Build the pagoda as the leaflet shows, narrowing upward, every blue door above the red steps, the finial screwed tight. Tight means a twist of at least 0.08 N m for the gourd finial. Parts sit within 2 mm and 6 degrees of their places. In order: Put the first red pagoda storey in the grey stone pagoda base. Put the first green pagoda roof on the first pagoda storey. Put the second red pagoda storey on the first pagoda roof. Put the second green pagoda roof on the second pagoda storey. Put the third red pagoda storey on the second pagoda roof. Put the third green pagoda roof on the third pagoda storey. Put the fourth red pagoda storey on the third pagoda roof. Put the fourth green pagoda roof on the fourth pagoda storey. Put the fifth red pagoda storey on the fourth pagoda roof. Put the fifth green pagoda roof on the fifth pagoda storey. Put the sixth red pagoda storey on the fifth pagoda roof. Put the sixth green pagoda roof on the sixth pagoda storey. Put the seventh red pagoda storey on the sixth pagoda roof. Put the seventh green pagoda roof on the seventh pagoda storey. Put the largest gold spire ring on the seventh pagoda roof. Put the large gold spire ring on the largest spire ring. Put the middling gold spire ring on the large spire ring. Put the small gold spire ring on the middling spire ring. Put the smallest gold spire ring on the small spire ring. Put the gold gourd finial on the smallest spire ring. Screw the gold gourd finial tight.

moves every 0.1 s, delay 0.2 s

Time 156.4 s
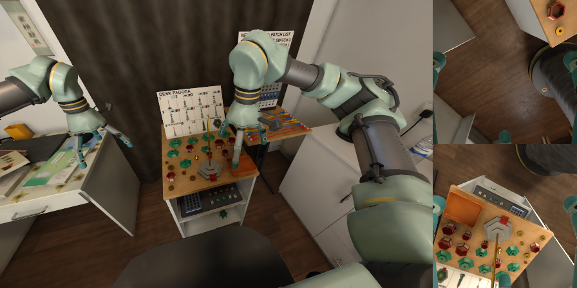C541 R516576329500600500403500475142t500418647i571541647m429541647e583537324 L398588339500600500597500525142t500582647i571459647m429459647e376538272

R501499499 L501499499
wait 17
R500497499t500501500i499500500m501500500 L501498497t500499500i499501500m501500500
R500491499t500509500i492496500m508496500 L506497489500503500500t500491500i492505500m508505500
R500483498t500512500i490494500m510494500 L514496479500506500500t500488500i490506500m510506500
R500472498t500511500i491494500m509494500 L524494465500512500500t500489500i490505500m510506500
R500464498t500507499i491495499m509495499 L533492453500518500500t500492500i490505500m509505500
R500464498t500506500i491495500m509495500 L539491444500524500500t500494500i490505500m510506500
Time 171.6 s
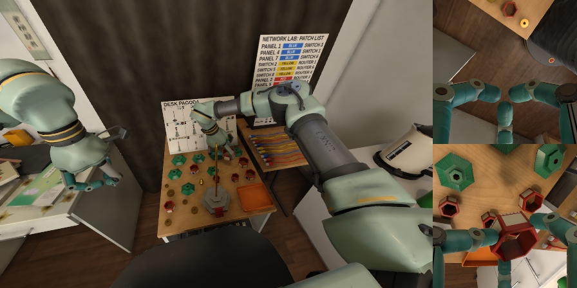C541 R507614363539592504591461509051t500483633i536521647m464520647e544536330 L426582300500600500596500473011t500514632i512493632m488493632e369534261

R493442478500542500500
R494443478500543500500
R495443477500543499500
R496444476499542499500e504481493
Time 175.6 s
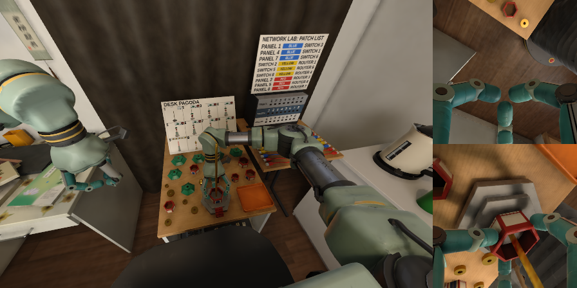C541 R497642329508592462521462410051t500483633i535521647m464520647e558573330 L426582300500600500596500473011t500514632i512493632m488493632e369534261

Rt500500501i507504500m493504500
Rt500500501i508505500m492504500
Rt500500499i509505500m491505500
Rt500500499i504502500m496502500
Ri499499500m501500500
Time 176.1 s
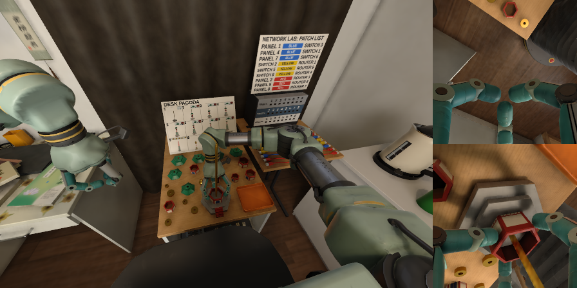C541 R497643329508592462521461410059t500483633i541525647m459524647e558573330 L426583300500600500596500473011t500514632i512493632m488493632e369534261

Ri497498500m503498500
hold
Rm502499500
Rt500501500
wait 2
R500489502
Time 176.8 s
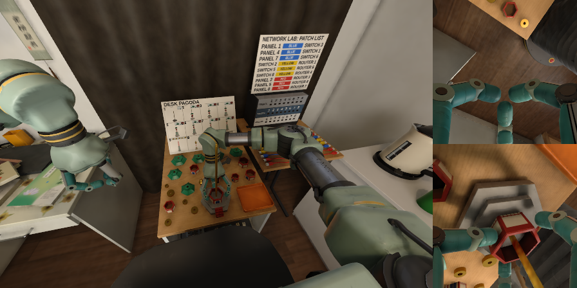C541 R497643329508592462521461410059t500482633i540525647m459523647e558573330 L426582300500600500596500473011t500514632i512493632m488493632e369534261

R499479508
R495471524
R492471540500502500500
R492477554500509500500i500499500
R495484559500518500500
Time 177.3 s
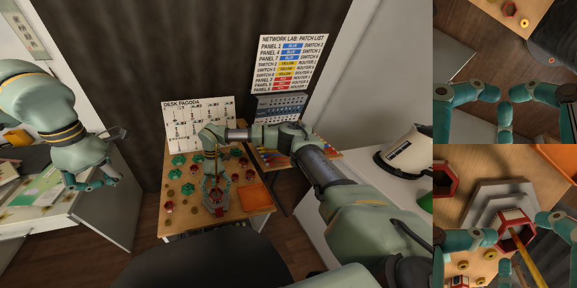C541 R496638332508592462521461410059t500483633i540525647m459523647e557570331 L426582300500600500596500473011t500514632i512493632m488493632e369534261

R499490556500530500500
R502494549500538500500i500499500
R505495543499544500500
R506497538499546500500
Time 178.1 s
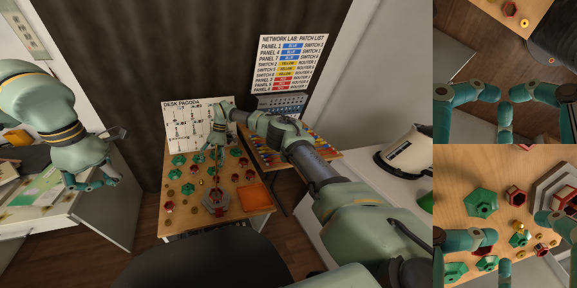C541 R494631365482592464458460419058t500483633i541524647m459523647e549567331 L426582300500600500596500473011t500514632i512493632m488493632e369534261

R510497531499547501500
R511497531500547501500
R512499532500547501500
R512503533500547501500
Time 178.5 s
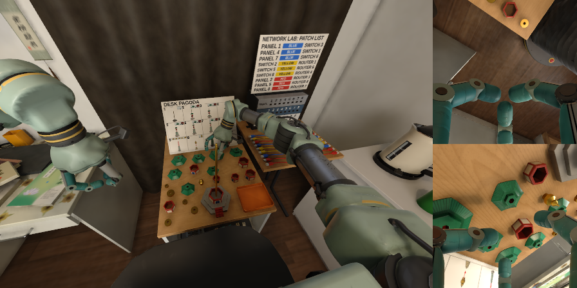C541 R497630378463591481419459458058t500483633i541524647m459523647e558571330 L426582300500600500596500473011t500514632i512493632m488493632e369534261

R511511530500544501500
R509519525500540502500
R506524516500531501500
R503525508501522501500e500524494
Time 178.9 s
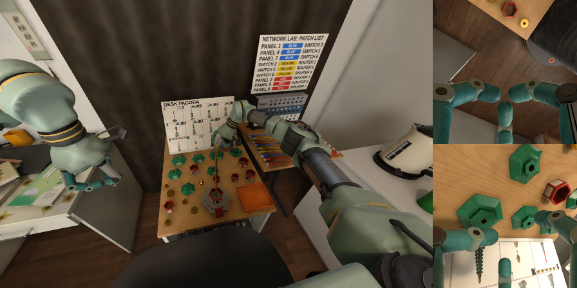C541 R500632390458591502409458506058t500483633i541524647m459523647e563575329 L426582300500600500596500473011t500514632i512493632m488493632e368534261

R501517501501512500500
R500509498
hold
hold
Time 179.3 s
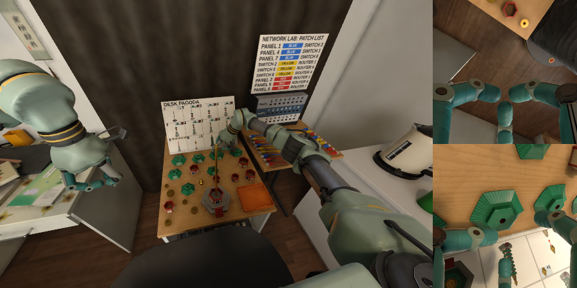C541 R501640394459590513414457528058t500483633i541524647m459523647e565581327 L426582300500600500596500473011t500514632i512493632m488493632e369534261

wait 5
R500504498
R499510499
R498517499
R497520500500500501500
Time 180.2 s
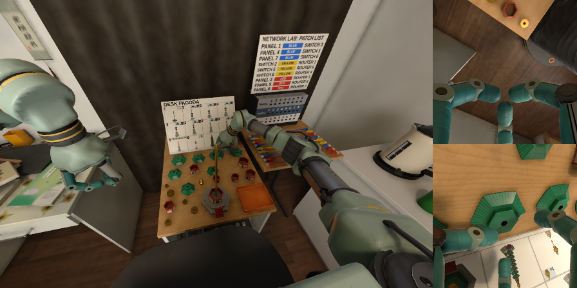C541 R501641394459590513414457528058t500483633i541524647m459523647e564582327 L426582300500600500596500473011t500514632i512493632m488493632e369534261

R497518499
R498515499
R499508499500500500500
hold
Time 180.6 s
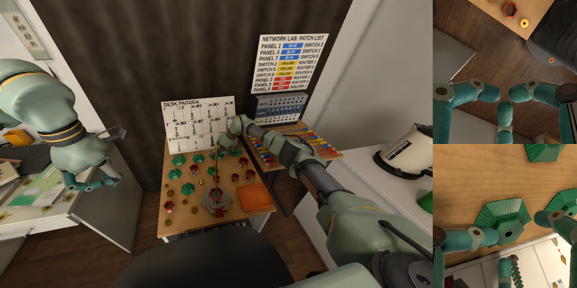C541 R500647394459590513414457528058t500483633i541524647m459523647e562585326 L426582300500600500596500473011t500514632i512493632m488493632e369534261

hold
hold
Ri492495500m508495500
Ri491495500m509495500
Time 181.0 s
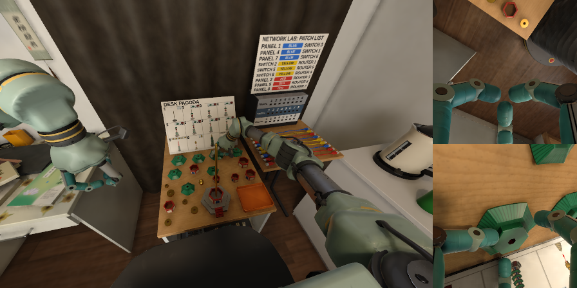C541 R500649394459590513414457528058t500484632i541524647m459523647e560586326 L426582300500600500596500473011t500514632i512493632m488493632e369534261

Ri491495500m509495500
Ri491495500m509495500
Ri491495500m509495500
Ri492496500m508496500
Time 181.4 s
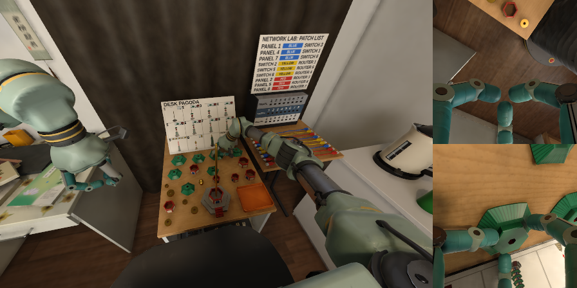C541 R500649394459590513414457528042t500484632i531518647m470518647e560586326 L426582300500600500596500473011t500514632i512493632m488493632e369534261

Ri493496499m509495498
Ri489494498m510495498
Ri488494497
Ri486494496
hold
Ri486495496
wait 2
R502499499
R502498499
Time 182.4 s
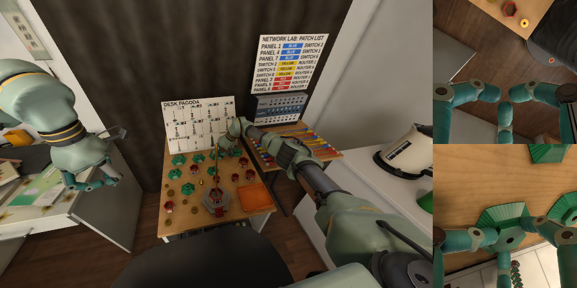C541 R500649394458590513414456528037t500482633i526514648m472515648e560586326 L426582300500600500596500473011t500514632i512493632m488493632e369534261

R502497499
R501495498
R500492498
R500486497
R500472494
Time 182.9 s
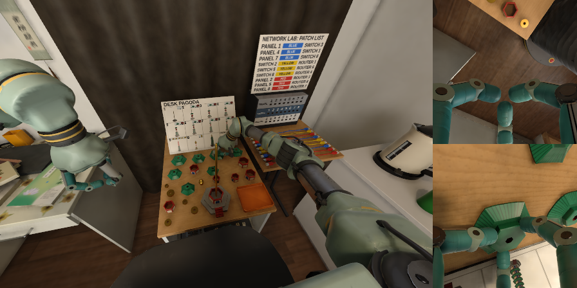C541 R500648394459590513414457528037t500482633i525514648m471514648e561585326 L426582300500600500596500473011t500514632i512493632m488493632e369534261

R500457489
R500441481500499500500
R500431472500496500500
R501428465500491500500
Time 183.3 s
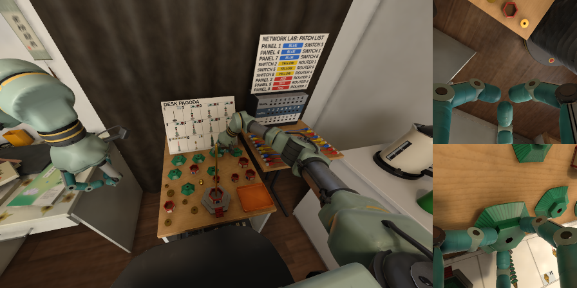C541 R500639392459590513414457528037t500482633i525514648m471514648e564582327 L426582300500600500596500473011t500514632i512493632m488493632e369534260

R501428461500485500500
R500430460499479500500
R500431459499475501500
R499432459499473501500
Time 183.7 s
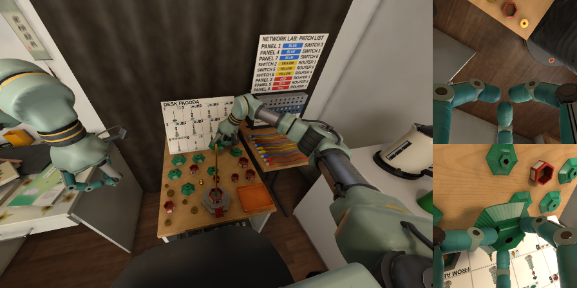C541 R500616381458590509412457518037t500482633i525514648m471514648e575571327 L426582300500600500596500473011t500514632i512493632m488493632e368534261

R499433459499471501500
R499434458499470500500
R499435457499470500500
R498436455499470500500
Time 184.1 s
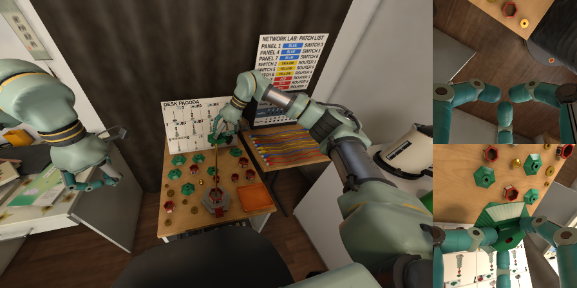C541 R500593367457590496410456491037t500482633i525514648m471514648e579558327 L426582300500600500596500473011t500514632i512493632m488493632e368534261

R498437454499471501500
R497439450499472501500
R498445446500474500500
R498459441500477500500
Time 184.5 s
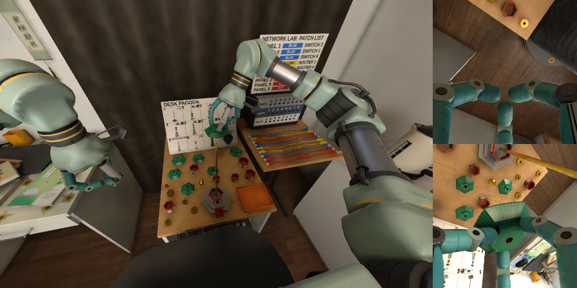C541 R499572352461590481419456461037t500482633i525514648m471514648e578544327 L426582300500600500596500473011t500514632i512493632m488493632e368534261

R498477439500481500500
R499496450499488500500
R500508465499494500500
R500510483
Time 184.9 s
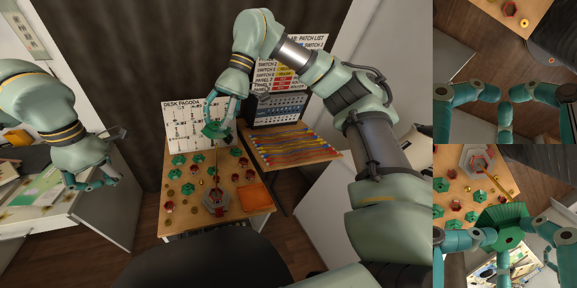C541 R499560333467590471432456441037t500482633i525514648m471514648e578535325 L426582300500600500596500473011t500514632i512493632m488493632e369534261

hold
R500501497
R501499498
hold
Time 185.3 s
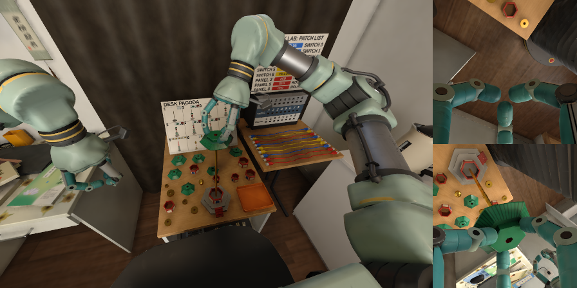C541 R499563327468590470434456440037t500482633i525514648m471514648e579538325 L426582300500600500596500473011t500514632i512493632m488493632e368534261

hold
R501501499500499501500
R501503499500498502500
R501506499
R501508498501498502500
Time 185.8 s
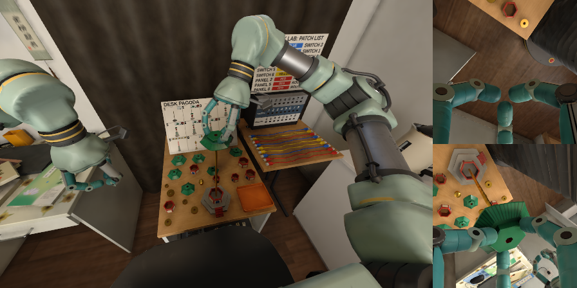C541 R499563326468590470434456440037t500482633i525514648m471514648e579538325 L426582300500600500596500473011t500514632i512493632m488493632e369534261

R501512498501499501500
R501516498
R501526499
R501537499
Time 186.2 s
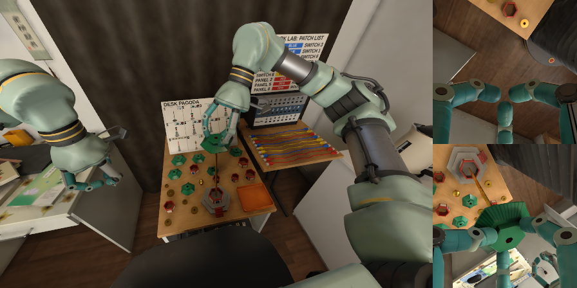C541 R499566326467589469436455438037t500482633i525514648m471514648e580541325 L426582300500600500596500473011t500514632i512493632m488493632e369534261

R501550499
R501559499
R500565499
R500567499
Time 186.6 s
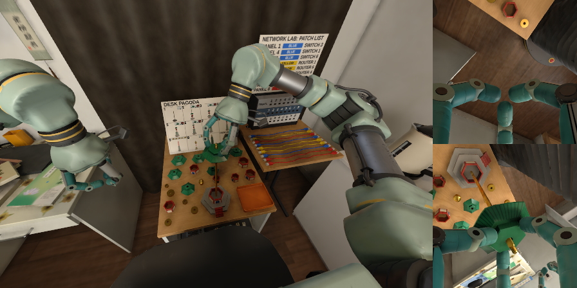C541 R499577326467589469436455438037t500482633i525514648m471514648e582548326 L426582300500600500596500473011t500514632i512493632m488493632e369534261

R500567498
R501567498
R501567499
R501566499
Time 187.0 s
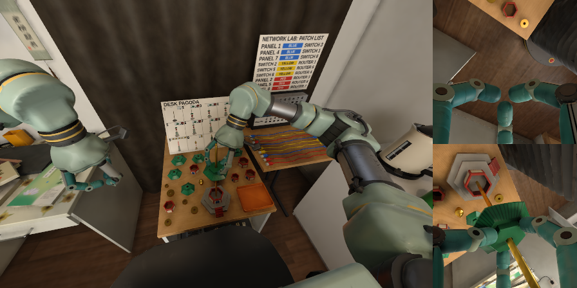C541 R499600326467589469436455438037t500482633i525514648m471514648e585561325 L426582300500600500596500473011t500514632i512493632m488493632e368534261

R501561499
R500554499
R500540499
R500527499
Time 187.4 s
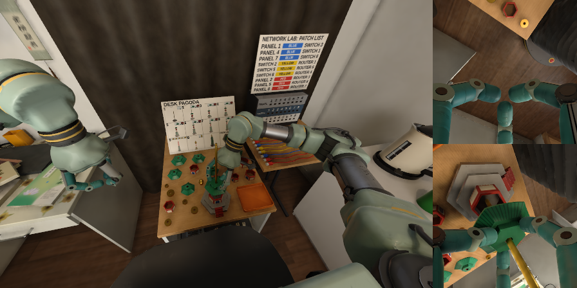C541 R499623326467589469436455438037t500482633i525514648m471514648e586574322 L426582300500600500596500473011t500514632i512493632m488493632e368534261

R500515499
R501509499
hold
R501501499
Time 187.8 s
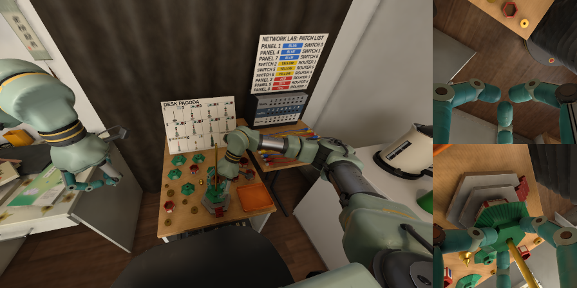C541 R499635326467589469436455438037t500482633i525514648m471514648e585580321 L426582300500600500596500473011t500514632i512493632m488493632e368534261

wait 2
Rt500499500i509505500m490506500
Rt500499500
Rt500500501i509505500m489506500
Rt500500501i510506500m492504500
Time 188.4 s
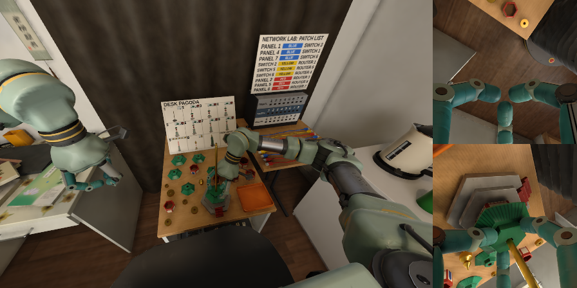C541 R499636326467589469436455438039t500482633i526515648m470515648e585581321 L426582300500600500596500473011t500514632i512493632m488493632e369534261

Ri507504500m498501500
Ri503502500
Rm502499500
hold
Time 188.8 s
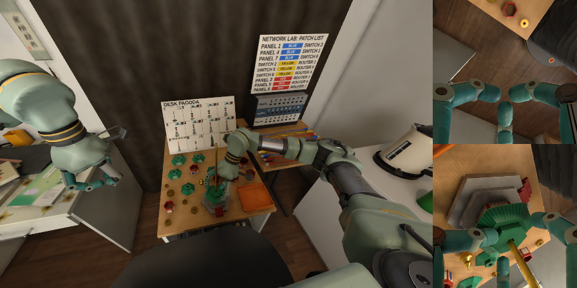C541 R499636326467589469436455438056t500483633i538522648m459521648e585581321 L426582300500600500596500473011t500514632i512493632m488493632e368534261

hold
R502489500
R506479505
R517471517
R529472530500499500500m500501500
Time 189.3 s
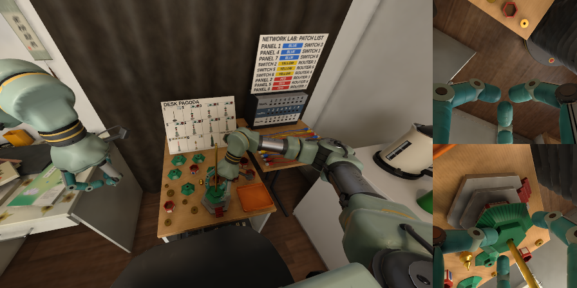C541 R499635326467589469436455438055t500482633i538522648m461520648e585581321 L426582300500600500596500473011t500514632i512493632m488493632e368534261

R536480543500495500500i500500499m500502499
R536488550500487500500
R530495549500475499500m500502499
R523498544501464499500m500501499
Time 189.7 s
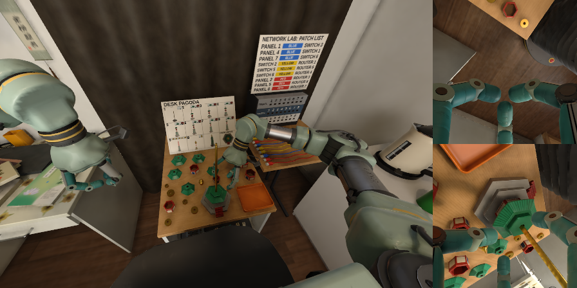C541 R510627339468589468439455435055t500482633i538522647m461521648e589572322 L426582300500600500596500473011t500514632i512493632m488493632e368534261

R516499537502457499500
R513500532502454499500
R512500529502453499500
R512500528502452499500
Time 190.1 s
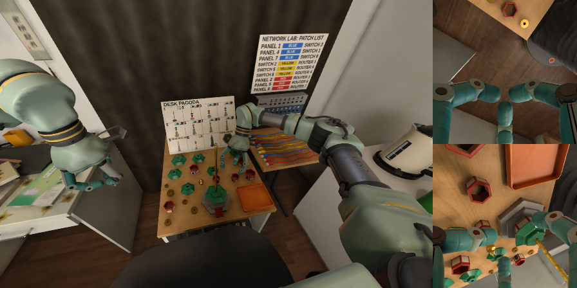C541 R518627353486590458473456414055t500482633i538522647m461522647e575563328 L426582300500600500596500473011t500514632i512493632m488493632e369534261

R511500528502452500500
R511501527502452500500
R511503526502452500500
R512504526502452500500
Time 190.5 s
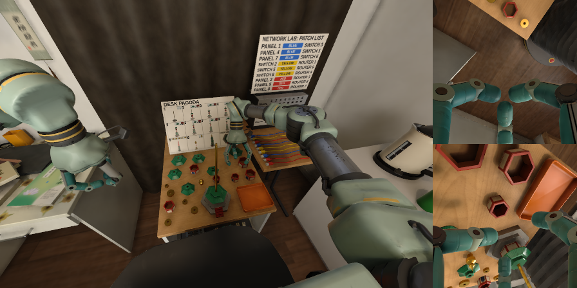C541 R522627363510590458523457413055t500482633i538522647m461522647e557557332 L426582300500600500596500473011t500514632i512493632m488493632e369534261

R512506526501453500500
R512509526501453501500
R512515524501456501500
R511520520501459501500
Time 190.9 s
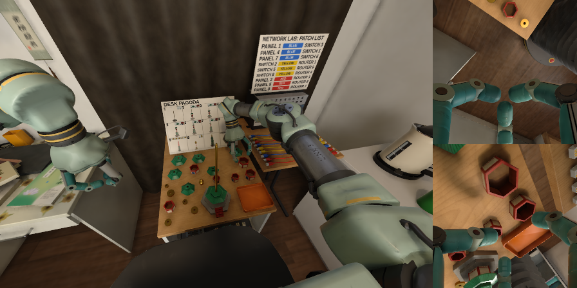C541 R527630373530591470565458437055t500482633i538522647m461522647e545557332 L426582300500600500596500473011t500514632i512493632m488493632e369534261

R508524513501468500500
R504523506501477500500
R501517501501488501500
R501508499
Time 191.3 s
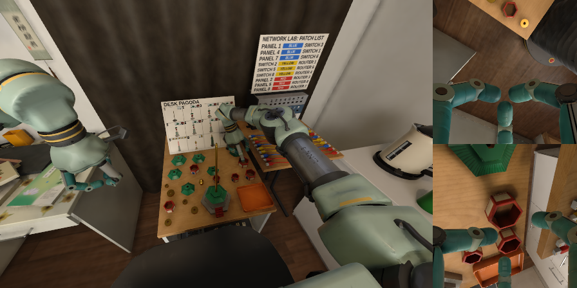C541 R529637379538591485585459468055t500482633i538522647m461522647e543560331 L426582300500600500596500473011t500514632i512493632m488493632e369534261

hold
R501499497500500500500
hold
R501499498
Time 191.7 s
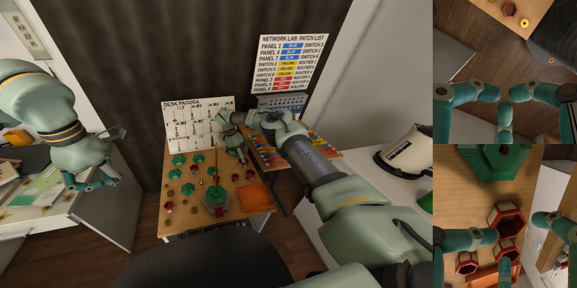C541 R529640380538591487587460472055t500482633i538522647m461522647e544561332 L426582300500600500596500473011t500514632i512493632m488493632e369534261

R502503498
R504509497500500499500
R505515496
R505519496
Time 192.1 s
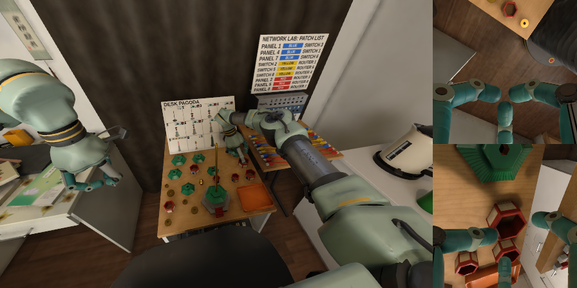C541 R530641379539591487587459472055t500482633i538522647m461522647e544562331 L426582300500600500596500473011t500514632i512493632m488493632e369534261

R504518497
R503514497
R503508498
R502502498
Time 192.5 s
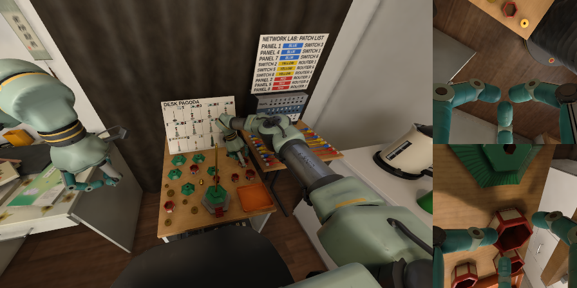C541 R531647379539591487587458472055t500482633i538522647m461522647e543566331 L426582300500600500596500473011t500514632i512493632m488493632e369534261

hold
hold
hold
Ri493496500m507496500
hold
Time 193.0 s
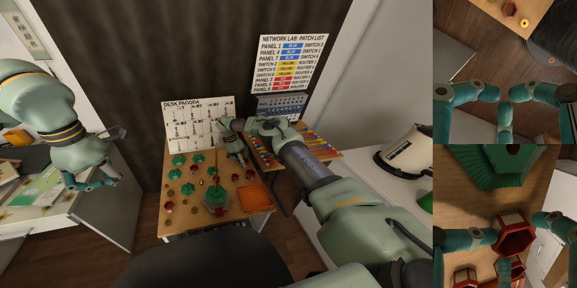C541 R531648379539591487587458472055t500482633i538522647m461522647e543567331 L426582300500600500596500473011t500514632i512493632m488493632e369534261

Ri493496500m507496500
Ri493496499m507497500
Ri491495498m508497499
Rm509497499
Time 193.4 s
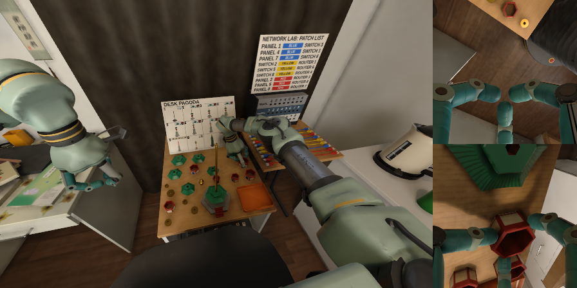C541 R531648379539591487587458472048t500482633i534519647m466519647e543567331 L426582300500600500596500473011t500514632i512493632m488493632e369534261

Ri490496498m510497498
Ri490497498
Ri489498498m510497498
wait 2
R501493498
R500485498
R499470495
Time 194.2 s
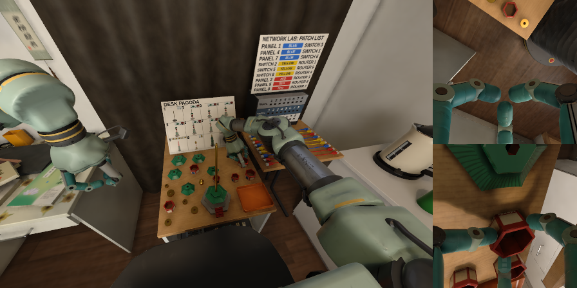C541 R531648379539591487587458472047t500482633i533518647m467519647e543567331 L426582300500600500596500473011t500514632i512493632m488493632e369534261

R496456491
R491442483500501500500
R486434477500503500500
R482431472500509499500
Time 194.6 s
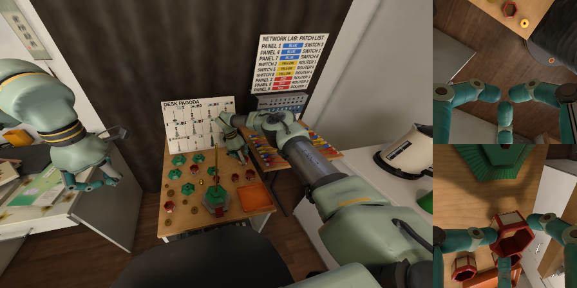C541 R530638377539591487587459472047t500482634i533518647m467518647e548557332 L426582300500600500596500473011t500514632i512493632m488493632e369534260

R480432469500515499500
R479434469500521499500e498464495
R479435468499524500500
R479436468499527500500
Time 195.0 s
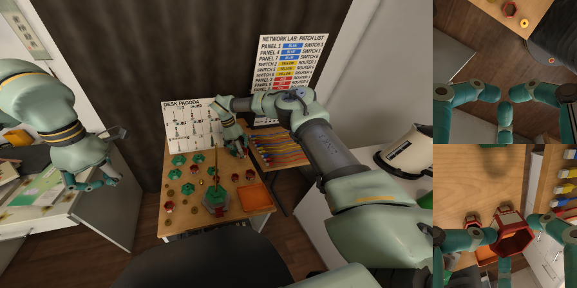C541 R524616369538591484583458463047t500482634i533518647m467518647e551540331 L426582300500600500596500473011t500514632i512493632m488493632e369534261

R479437467499528500500
R479438467499530500500
R479440467499530500500
R479440466499530500500
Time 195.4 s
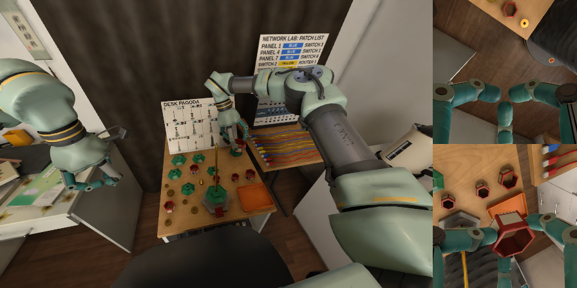C541 R517597359533591474570458442047t500482634i533518647m467518647e551532329 L426582300500600500596500473011t500514632i512493632m488493632e369534261

R479441465500529500500
R479441463500528500500
R477443460500526500500
R475453457499522500500
